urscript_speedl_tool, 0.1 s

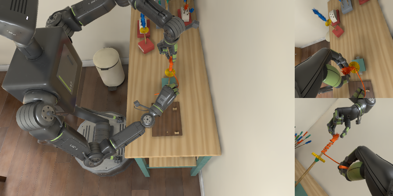R 66 883 547, 58 45 68, 29 -89 34, 0, tips 15 42 123, 23 48 125, 6 48 125, -10 43 56, -22 42 51. L 57 776 644, 13 94 -30, 38 -33 -87, 21, tips 15 -29 124, 24 -63 125, 6 -66 125, -10 -43 56, -22 -42 51. Base. Camera 1056, -7 87 48, 100 8 0

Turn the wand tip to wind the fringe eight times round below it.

speedl(in_tool([0.000, 0.000, 0.000, 0.00, 0.00, 0.00]), a=5) # right
rq_move(255) # right
set_thumb([0.000, 0.000, 0.000]) # right
set_index([0.000, 0.000, 0.000]) # right
set_middle([0.000, 0.000, 0.000]) # right
set_ring([0.000, 0.000, 0.000]) # right
set_little([0.000, 0.000, 0.000]) # right
speedl(in_tool([-0.005, 0.010, -0.036, -0.01, -0.65, 1.91]), a=5) # left
rq_move(163) # left
set_thumb([0.000, 0.000, 0.000]) # left
set_index([0.000, 0.000, 0.000]) # left
set_middle([0.000, 0.000, 0.000]) # left
set_ring([0.000, 0.000, 0.000]) # left
set_little([0.000, -0.010, -0.010]) # left
set_base([0.000, 0.000, 0.00])
